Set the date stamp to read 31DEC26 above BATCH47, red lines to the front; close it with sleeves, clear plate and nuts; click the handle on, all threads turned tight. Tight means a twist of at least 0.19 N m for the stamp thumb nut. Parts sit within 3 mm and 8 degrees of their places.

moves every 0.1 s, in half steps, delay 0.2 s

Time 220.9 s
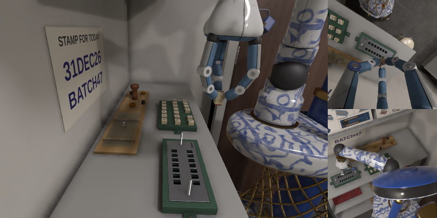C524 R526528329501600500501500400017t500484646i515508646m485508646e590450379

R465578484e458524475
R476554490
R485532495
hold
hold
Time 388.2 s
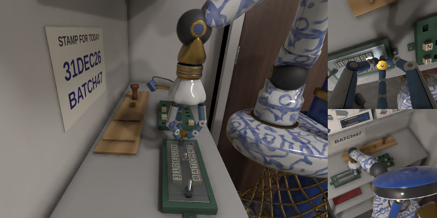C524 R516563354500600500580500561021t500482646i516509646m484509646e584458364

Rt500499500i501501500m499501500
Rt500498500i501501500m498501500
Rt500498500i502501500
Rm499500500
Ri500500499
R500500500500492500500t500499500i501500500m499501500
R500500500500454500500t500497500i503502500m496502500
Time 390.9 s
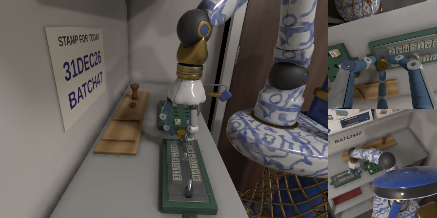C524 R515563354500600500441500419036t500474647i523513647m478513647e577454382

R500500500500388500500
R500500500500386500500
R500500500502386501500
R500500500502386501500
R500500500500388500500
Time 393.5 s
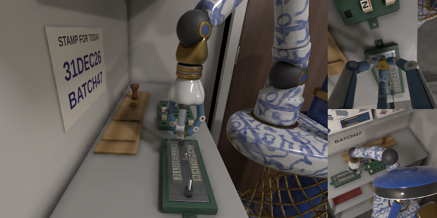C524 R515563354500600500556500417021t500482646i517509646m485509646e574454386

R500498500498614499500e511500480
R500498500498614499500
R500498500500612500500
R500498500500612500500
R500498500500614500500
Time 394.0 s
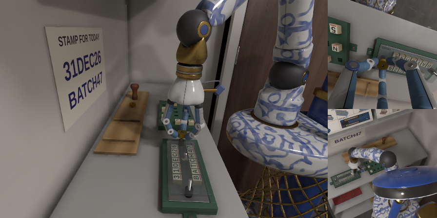C524 R515563354500600500466499406021t500481646i517509646m484509646e576454383

R500498500498614499500
R500498500498614499500
R501498498498614499500
R501498498500614500500
R500498500500614500500
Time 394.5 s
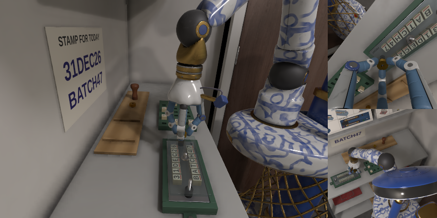C524 R515563354500600500402500480021t500481646i517509646m484509646e578454379

R500498500500612500500e512504477
R500498500500612500500
R500498500500614500500
R500498500499614502500
R500498500499614502500
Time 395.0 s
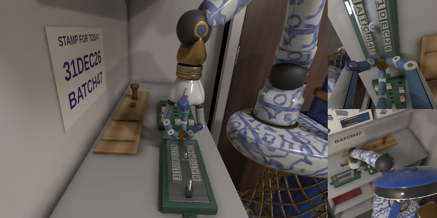C524 R515563354500600500433500574021t500481646i516509646m484509646e580455374

R500498500500614500500
R500498500498614499500
R500498500500612500500e515510469
R500498500500612500500
R500498500500614500500
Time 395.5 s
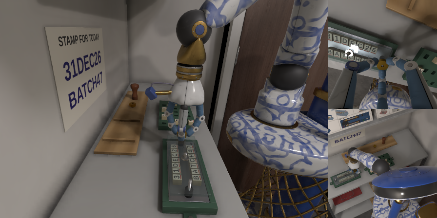C524 R515563354500600500529500596021t500481646i516509646m484509646e583457368

R499498502499590502500t500503499i495498498m505497498
R500498500500546500500t500499500i500499500m500499500
R500498500500512500500i501500500m499500500
Rt500498500i501501500m498501500
hold
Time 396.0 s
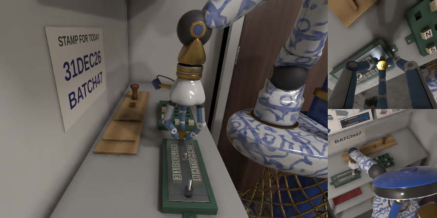C524 R515563354500600500590500543023t500480646i518509646m484509646e585459362

hold
R500500500500474500500t500497500i503502500m497502500
R500500500500432500500
R499500502500400500500
R499500502502388501500t500498500m498502500
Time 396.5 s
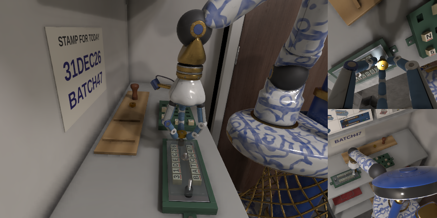C524 R515563354500600500578500562030t500477646i520511646m480511646e585458364

R500498500502386501500i501501500
R502498501500386500500t500498500m498501500
R500500500500386500500i501501500
R500500500500388500500
R500500500500388500500
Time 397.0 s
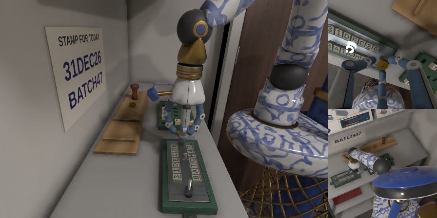C524 R515563354500600500497500600034t500475646i522512646m478513646e582456370

R500500500500386500500e493496515
R500500500502386501500
R500498500502388501500
R499498502500388500500
R500500500501386498500
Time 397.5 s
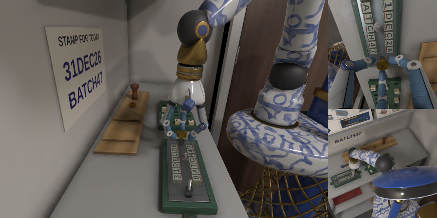C524 R515563354499600500408499540036t500474646i522513646m477513646e579454376

R500500500501386498500
R500500500500386500500
R500500500500388500500
R500500500502388501500
R500498500502386501500
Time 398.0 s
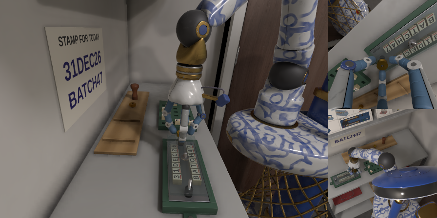C524 R515563354500600500419500442036t500474646i522513646m477513646e577454381

R500498500500386500500
R500500500500386500500
R500500500500386500500e495500509
R500500500500388500500
R500500500502388501500
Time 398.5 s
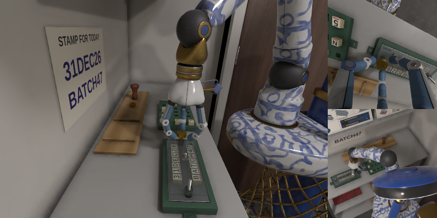C524 R515563354500600500509500400036t500474646i522513646m477513646e575454385

R499500502502386501500
R500498500500386500500
R500498500500386500500
R500500500500386500500
R502500501500388500500t500504500i496498500m505498500
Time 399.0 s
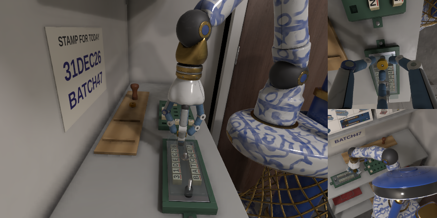C524 R515563354500600500585500448036t500474646i522513646m477513646e573454388

R500500500500388500500t500510500i491495500m510495500
R500500500500412500500t500511500i490495500m510495500
R500500500500454500500t500501500i497499499m503498499
Rt500503498i494496497m505497497
Rt500506496i491493494m510495494
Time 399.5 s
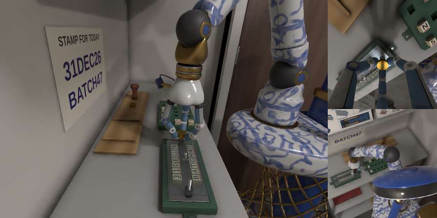C524 R515563354500600500594500534022t500481647i517510647m484509647e571454392

Rt500505498i494495497m506498497
R500498500500526500500t500504498
R500498500500570500500e511498485
R500498500500600500500i494497497
R500498500500612500500m505496497
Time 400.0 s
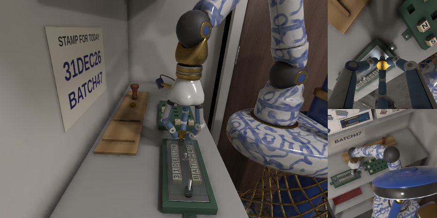C524 R515563354500600500597500524022t500480646i517509646m485509646e571454392

R500498500500614500500t500505498i491498496m505495497
R500498500499614502500t500506497i490497495m507494496
R500498500499614502500
R500498500498614499500m507493496
R500498500498614499500i490498496
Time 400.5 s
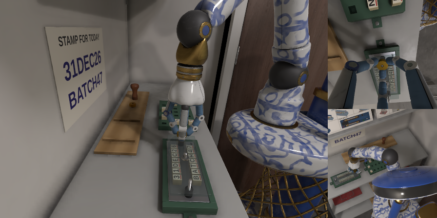C524 R515563354499600500571500430021t500481645i517508646m485510646e573454387

R500498500500614500500
R500498500500614500500
R500498500498612499500
R499498502498612499500e509500480
R499498502498614499500
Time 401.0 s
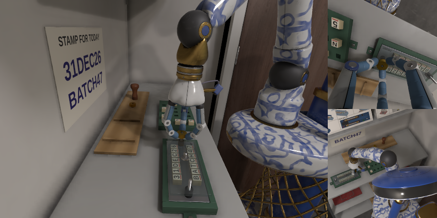C524 R515563354499600500467500406021t500481645i516508646m484509646e576454384

R500498500500614500500
R500498500500614500500
R500498500498614499500
R500498500498614499500
R500498500500614500500
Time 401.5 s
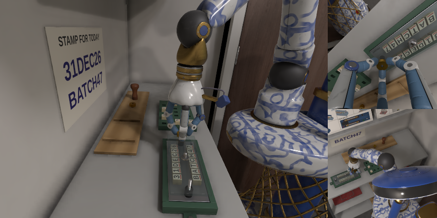C524 R515563354500600500402500480021t500481645i516508646m484509646e578454379

R500498500500612500500
R500498500498612499500
R500498500498614499500
R500498500500614500500e515506475
R502498501500614500500
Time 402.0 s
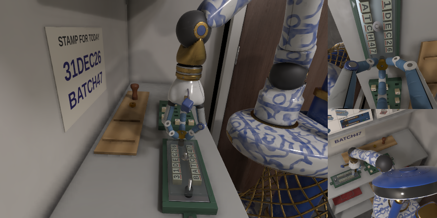C524 R515563354500600500425501567021t500481645i516508646m484509646e579455375

R502498501500614500500
R500498500499614502500
R500498500500612500500
R500498500500612500500
R500498500500614500500
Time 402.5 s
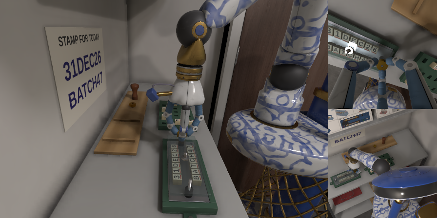C524 R515563354500600500520500598021t500481645i516509646m484509646e582456369

R500498500500614500500e517514463
R500498500500588500500t500503499i495499498m504496498
R500498500500544500500t500501500i500500501m501500500
R500498500500488500500t500499500i501500500m499500500
R500500500500432500500t500498500i501501500m498501500
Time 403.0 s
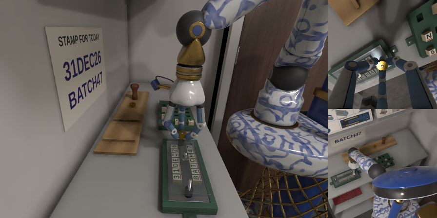C524 R515563354500600500589500546022t500481645i516509646m484509646e585459362

R500500500502398501500t500498499i502501499
R502498501502388501500t500497500m498502500
R500498500500386500500t500498500i502501500m498502500
R500500500500386500500t500499500m498501500
R500500500500388500500t500499500i502502500m498501500
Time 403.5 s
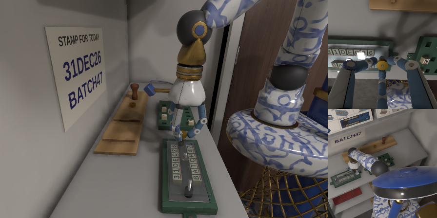C524 R515563354500600500528500596029t500477645i519510646m481511646e583457368

R500500500500388500500t500498501i502502500m498501500
R499498502500386500500i502502500
R500498500500386500500t500498501i502501501
R502500501500388500500m499501500
R500500500500388500500
